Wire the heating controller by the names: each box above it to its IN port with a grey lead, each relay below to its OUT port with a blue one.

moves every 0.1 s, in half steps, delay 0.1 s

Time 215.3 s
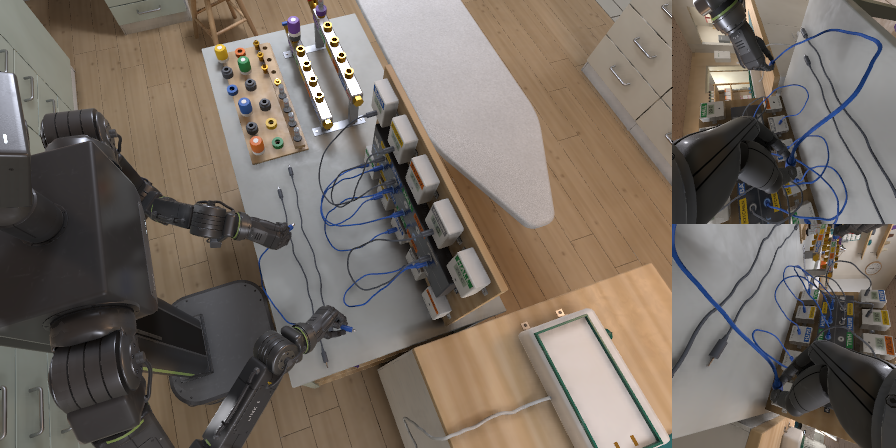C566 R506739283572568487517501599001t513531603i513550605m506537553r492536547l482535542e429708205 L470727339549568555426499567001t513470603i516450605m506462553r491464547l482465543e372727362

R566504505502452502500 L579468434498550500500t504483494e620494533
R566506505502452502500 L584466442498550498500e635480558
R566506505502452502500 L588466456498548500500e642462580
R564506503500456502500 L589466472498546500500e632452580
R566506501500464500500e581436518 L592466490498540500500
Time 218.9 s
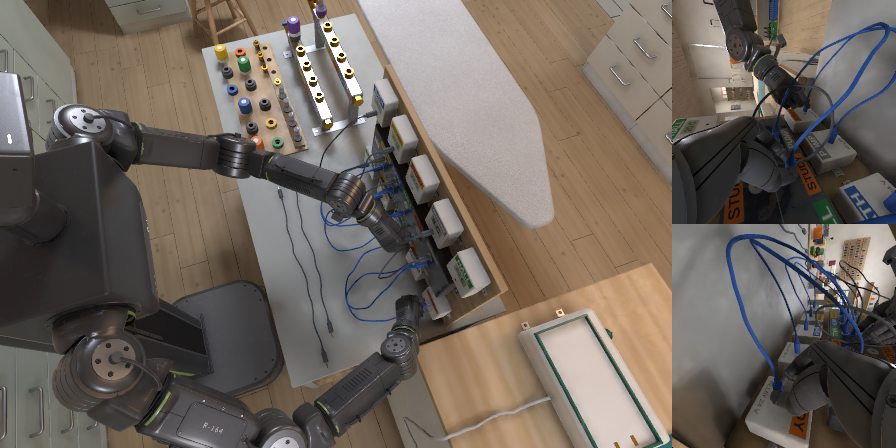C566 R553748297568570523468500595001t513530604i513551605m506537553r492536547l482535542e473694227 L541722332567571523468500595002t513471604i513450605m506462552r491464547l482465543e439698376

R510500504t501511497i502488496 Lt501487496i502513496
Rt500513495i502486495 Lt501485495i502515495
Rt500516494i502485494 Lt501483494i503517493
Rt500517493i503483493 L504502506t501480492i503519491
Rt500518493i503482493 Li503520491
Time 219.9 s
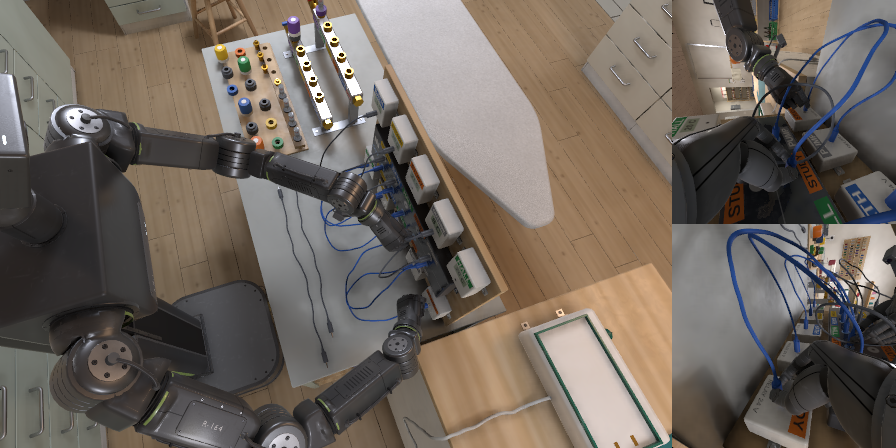C566 R554748297568570523468500595000t515531604i513550605m506537553r492536547l482535542e473694229 L542722333567571523468500595001t512471604i513452605m506462552r491464547l482465543e440697376

R504502502505498486500t499520491i504479490 L504502504505498486500t503476489i504522489
R504504502509498472500t500523489i505476488 L502504504511498471500t504473488i505525487
R504504502512498461500t500524489 L502506502514496461500t504473487
R504504502514498459500i505476488 L502506502514496457500
R504504500514498459500 L502506502514496459500i504526486
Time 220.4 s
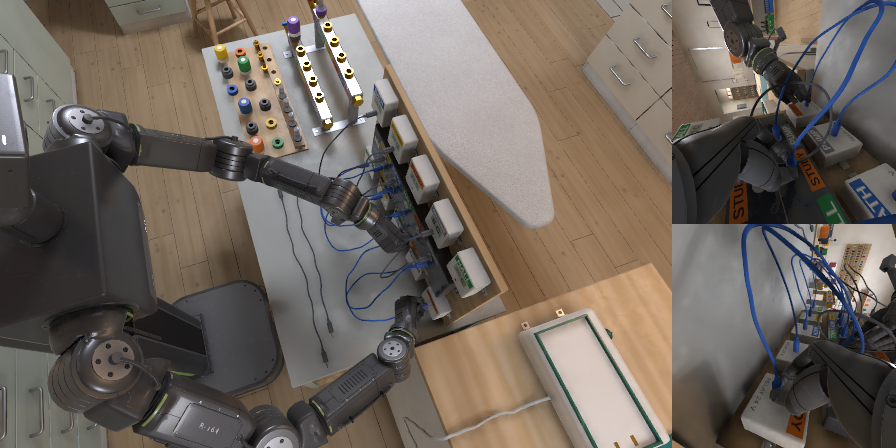C566 R554749297576559527467500594000t515531604i513550604m506537553r492536547l482535542e470698228 L542722333576559527466499594001t513470604i514452605m506462552r491464547l482465543e437701376

R506504500512498463500 L502506504512496461500
R510502502509500472500 L508502506509498472500
R514500503 L512502509
R518498505 L517500511
R522498505t498523489 L521500513
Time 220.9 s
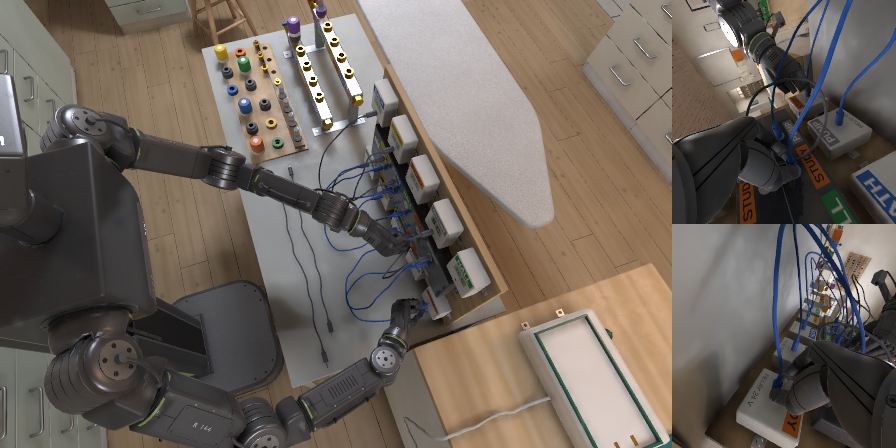C566 R554749297585541532465500594000t515531604i513550604m506537553r492536547l482535542e463706231 L542722332585541532465500594001t514470604i515451605m506462552r491464547l482465543e432707373

R522496505 L521498513
R522496505
R518498507t501524488 L514502509
R516500509 L514504507
R516502507
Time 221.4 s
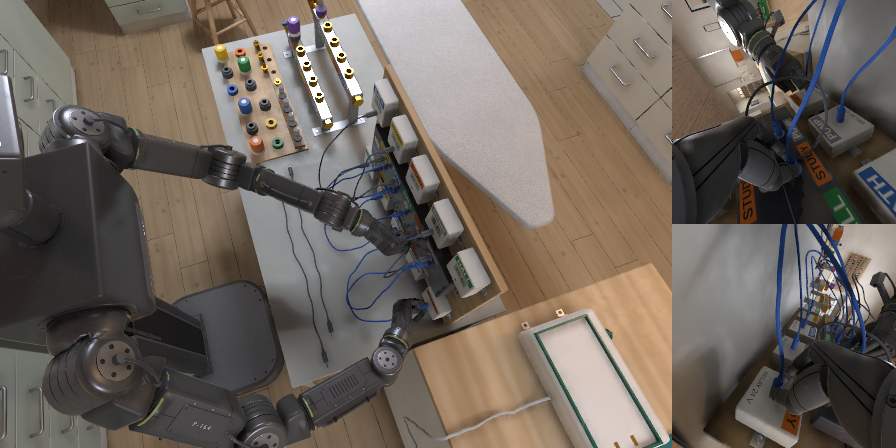C566 R555748297586541532465500594000t516532603i513550605m506537553r492536547l482535542e464706232 L543722333586541532465500594000t515470604i515451605m506462552r491464547l482465543e433706373

L512504509
Rt498522489
R514504503
hold
hold
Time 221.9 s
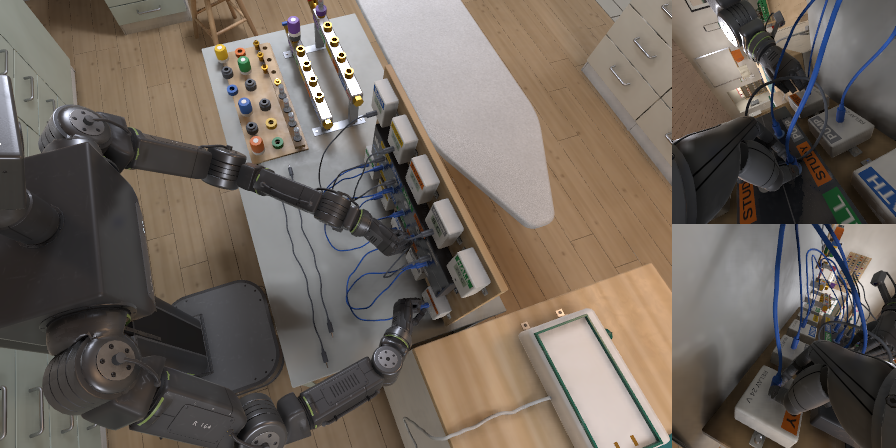C566 R555748297586541532465500594000t518533603i513550605m506537553r492536547l482535542e464707233 L543722333586541532465500594000t515470604i515451605m506462552r491464547l482465543e433706373

R504502504494500510500t497517493i503481492e515480487 L504504506497498512500
R494502502491500522500t499506498i501493498 L494502500493498522500t500481492i502519491m500501502r500500501l500500501
R486502501487500533500t500499500i499500500 L488502499489500531500t499495498i500505498m500502506r500501505l500501502
R478506497488500535500i494501499 L480504497488500535500t498505500i499495500m500500507l501502506
R474502495488500535500t502499499i499501499 L474502495488500535500t499506500i498494500m500499506r500502507l500501504
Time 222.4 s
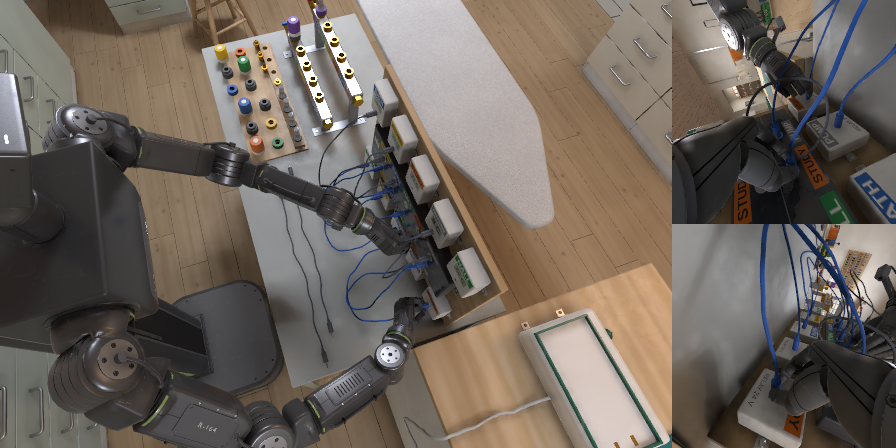C566 R555749297580552530465500594002t516530604i515552605m506537553r492536547l482535542e467702229 L543722333580551530465500594001t513471604i515450605m506464556r491465550l482466544e434704374

R472500493487500533500t502500499i499501499 L470500493487500533500t500506501i498495500m500500504
R478496495491500524500i499501500 L476496495491500522500m500501503l500500501
Rt499498500m500500501r500499501l500499501 Lt500501500i499500500m500500502r500500501l501501502
Rt497497501m500499505r500498503l501498502 L494498500498500506500
R498498500t496496502i499501501m500500504r500499505l500499503 Lt500499500i500501500
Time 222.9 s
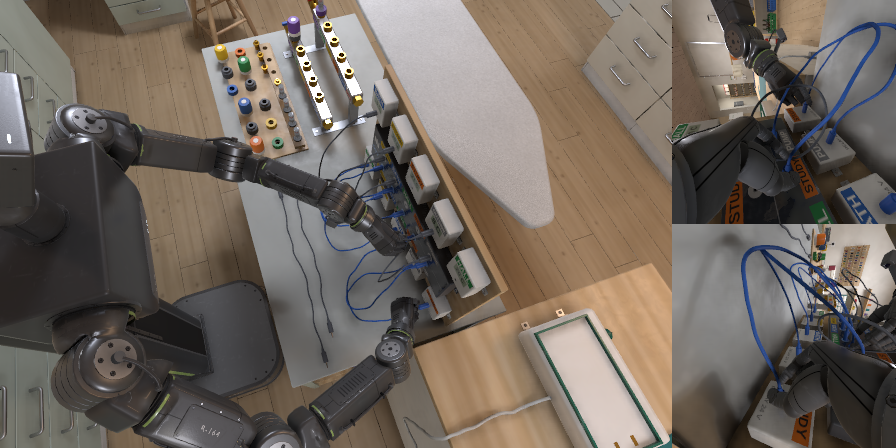C566 R551750296570567526465500594004t517528603i513553605m506537553r492535547l482535543e470696225 L538723331570566527464500593010t512477604i512445605m506464562r491467555l482467549e436702376

Rm500498505r500499504l501498504 L498498500
Rt498498501m499500505l500499505
Rr500500502
Rt499499500m500501503r500500502
R496496500l500500501
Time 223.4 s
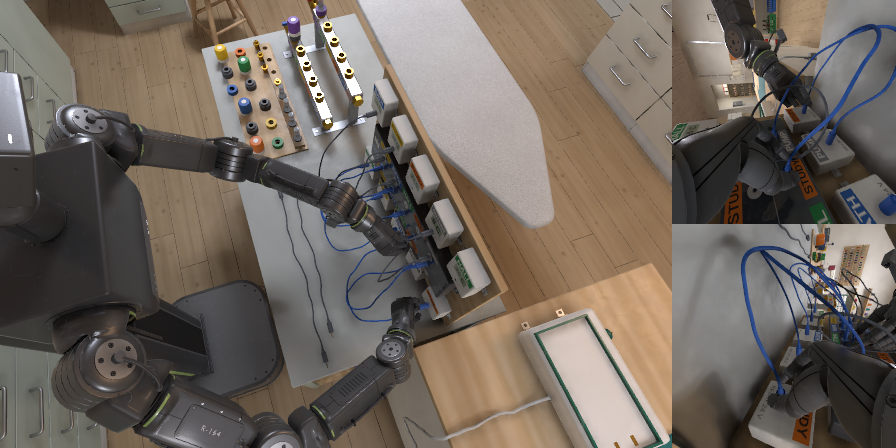C566 R551750296570567526465500594008t514525605i513554606m505536561r492534553l482533549e471696225 L538723331569567526464500593009t512476605i513445605m506463562r491467555l482468550e436702376

Rm500500501r500500502
hold
hold
R496498502500504498500t500503500i501496500m500500501 L498498502500504498500t500497500i500503500
R496498504502506496500t500505500i501494500 L498496502502508496500t500495500i501505500
R496496504500506498500i501494500 L498496502500508498500t500495500i501505500
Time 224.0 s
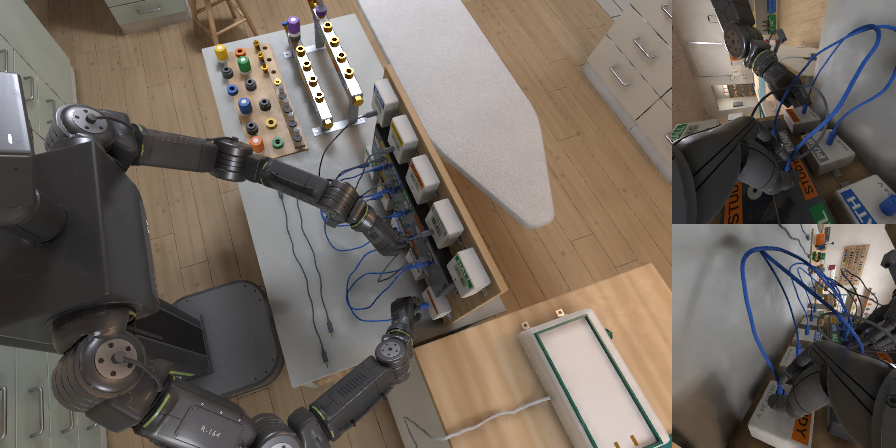C566 R551750296570567525466500594006t513525605i513553606m505536562r492534555l482533550e470696225 L539723331570567526465500594008t513475605i513447605m506463562r491467555l482468550e436702376

R496496502500504500500t499505500i500494500 Lt500495500i501505500
R496496502500502500500t499505500i500494500 Lt500495500i500505500
R498498502500502498500t500505500i501494499 Lt500495500i500505500
Ri500498499 Lt500495500i500505500
R498498502500500500500t500506498i501492498m500500499 Lt500496499i501505499
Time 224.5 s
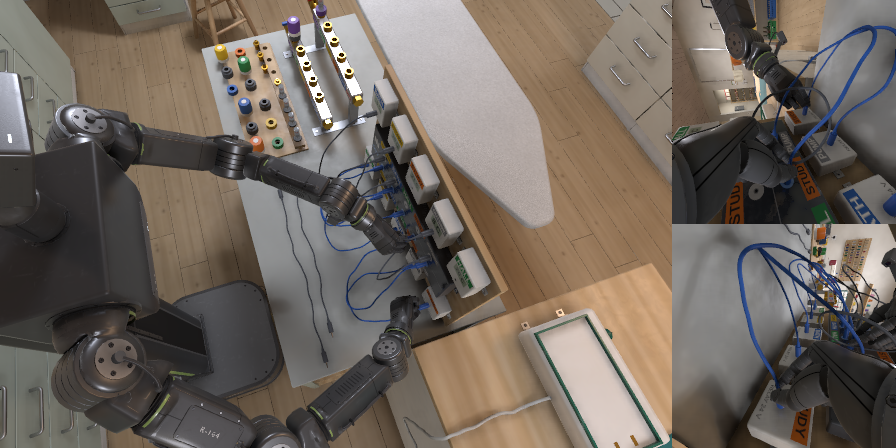C566 R550749296571566524468500595000t513531605i514546606m505536563r492534555l482533550e470696224 L539723331571566524468500595000t513469605i513453606m506463562r491467555l482468550e436701377

R502496502500500502500t501510496i502487496m500500498r500500498l501501498 L502498504500500502500t501490497i502511497m500500498r500499499l500499499
R506496504t501512496i503485495m500500497 L506498506t501484494i503516494m500500497r500500497l500500498
R510494506t501513495i503485494m500500497r500500497 L510496508l501500498
R516496507t501515495i502485494m500500497l500500498 L514498509m500500497r500500498l501500498
R520496507m500500497r500500498 L520498509r500500498l501499498
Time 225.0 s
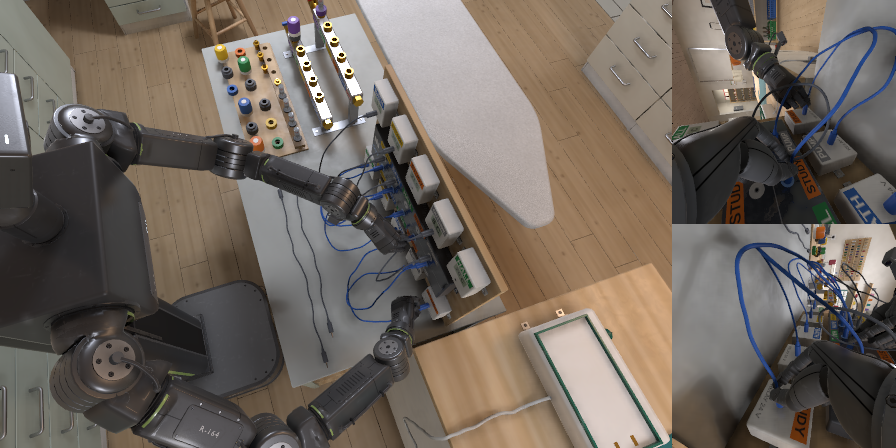C566 R551749296571567524469500595000t514531605i518543606m505536559r492534553l483534548e471696225 L539723331570567524468500595000t514468605i516455606m506463560r492467553l482467548e437700377

R522498509i498487494r500500498l500500498 L523500511m500500497r500500498
R524498509t499514495m500500497r500500498l500500498 L525500513r500500498l500500498
R522500509 L525500511
R520496507m500500497r500500498l500501498 L520500509m500500498r500500498l500500498
R520498505
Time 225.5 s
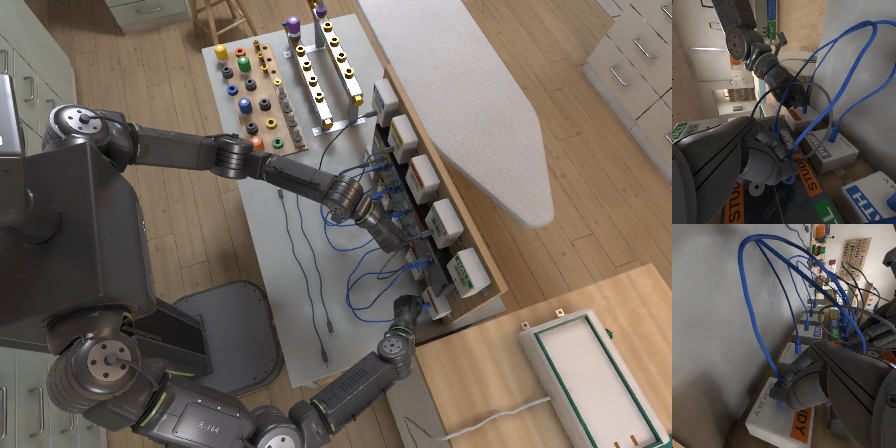C566 R552749297570567524468500595000t516532605i515541605m505536555r492534550l482534545e472696228 L541722332570567524468500595000t517467605i517455606m506463556r492466551l482467545e439698376

L518502509
Rm500501499r499501499l500501499 Lt497485495m500500498r500499498l500499499
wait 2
R510496502t498515494i502487494r500501499 L508500506t498483494i500516493m500499499r500499499l500499499
R500496500i502486494 L498500504t498482493i500517492
R492494498r500501499e497488476 L492498500r500499499
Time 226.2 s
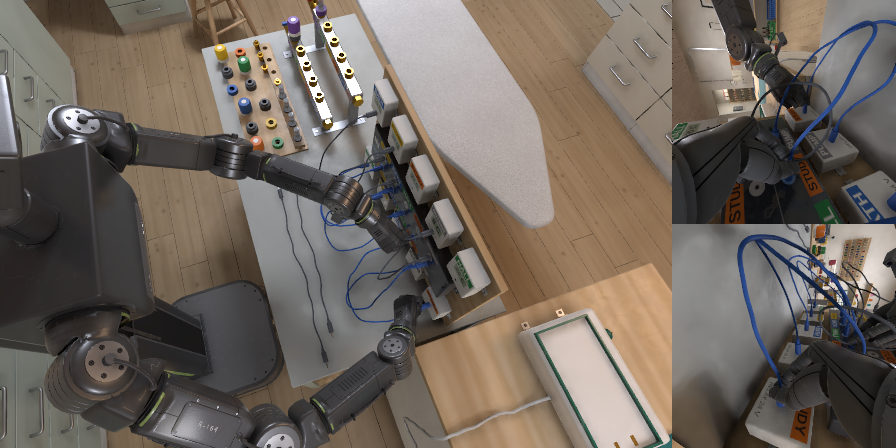C566 R552749297570567524468500595000t516533605i515541605m505537553r491535548l482535543e472696229 L541722332570567524469499595000t517467605i516455606m506463553r492465548l482466543e439698376

R488492497t499515494r500501499e497488476 L486494501t498483493r500499499
R486492497
hold
hold
hold
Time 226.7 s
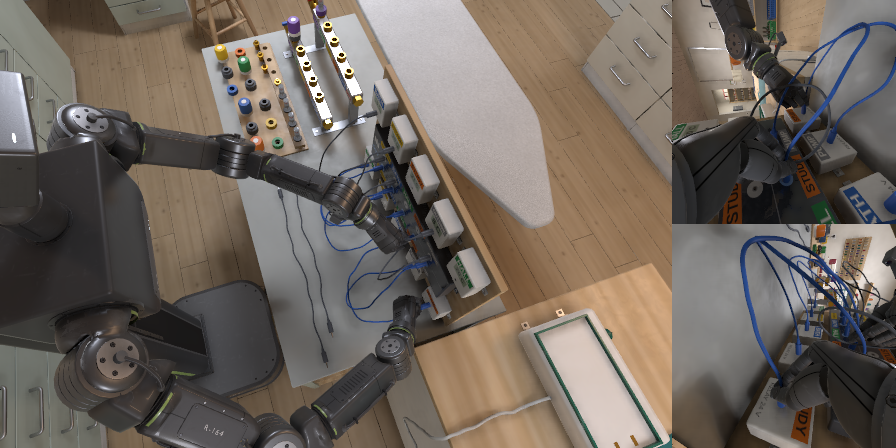C566 R552750297571567523469500595000t514533604i514541605m505537553r492536547l482535543e471695225 L540723332570567524468500595000t514465605i514457605m506462553r492464547l482465542e437700377

hold
R490490498t500512495i502488495r500500501 L490492498t500487495i502512495m500500501r499500501l500500501
R488488499t499503498i500499498m500499504r500498502l500500502 L486490499t499497498i500502499m500501504r500502502l500500502
R484484497t499492500i498511500m500498507r500499505l501497504 L478484497t499509499i499490500m500502507r500501505l501502506
R478478493t499489500i497515500m500500506r500499507l501498506 L468474495t499513500i499487500m500501506r500501507l500502504
R471468489t499489500i498516500m500500505r500499506 L454464492t498513500i499487500
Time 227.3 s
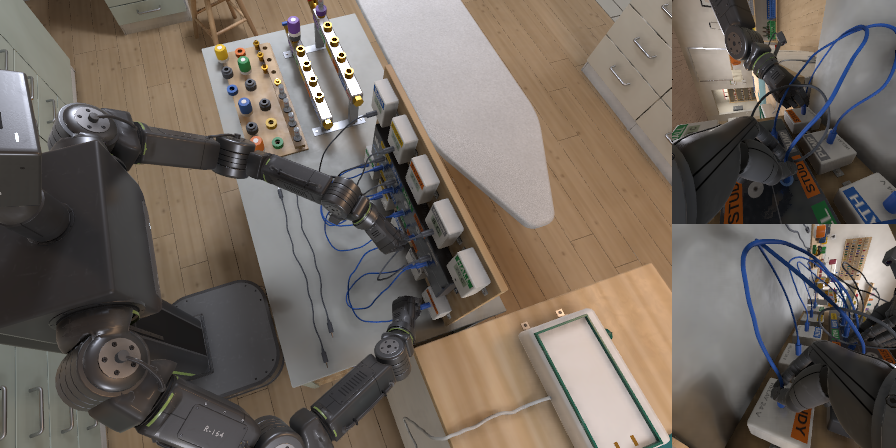C566 R551749296571567523469500595000t514532604i514543605m505536557r492534549l482535545e471694224 L539723332570567524468500595000t514467604i514455605m506463556r492466549l482466545e436701378

R467466485i499509500m500501503l500500503 L440462493t499508500i499492500m500500502l500500501
R463456482t500497500i500503500r500500502 L421460489t500502500i500497500m500500502r500500502l501500501
R459444478t500500501i500499501 L399462488
R455430474m500500501 L379474483t500499500i500501500m499500502l500500501e439540525
R453422472t500501500 L363490482l500500501e427548521
